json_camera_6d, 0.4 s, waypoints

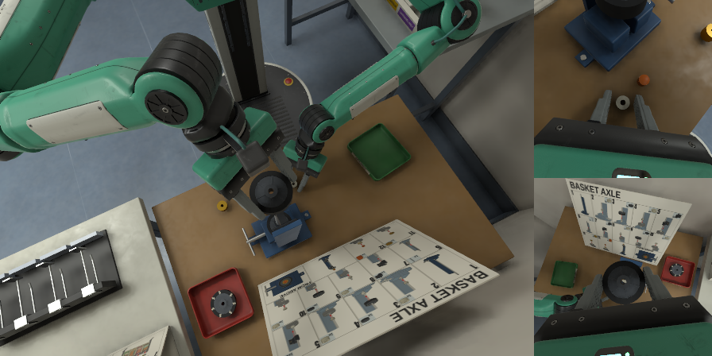R 9 22 430, 46 57 68, -64 74 -20, 65. L 76 16 824, -21 70 68, -87 -46 20, 37. Base. Camera 812, -7 -29 -95
{"right": {"position": [0.009, 0.022, 0.430], "rotation": [0.616, 0.342, -0.710, -0.638, 0.744, -0.196], "gripper": 0.065}, "left": {"position": [0.076, 0.016, 0.824], "rotation": [-0.449, 0.545, -0.708, -0.867, -0.456, 0.199], "gripper": 0.037}, "base": [0.000, 0.000, 0.000]}

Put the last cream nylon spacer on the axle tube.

{"right": {"position": [0.015, 0.028, 0.436], "rotation": [0.614, 0.339, -0.712, -0.639, 0.744, -0.197], "gripper": 0.054}, "left": {"position": [0.076, 0.016, 0.824], "rotation": [-0.451, 0.541, -0.710, -0.867, -0.454, 0.204], "gripper": 0.010}, "base": [0.000, 0.000, 0.000]}
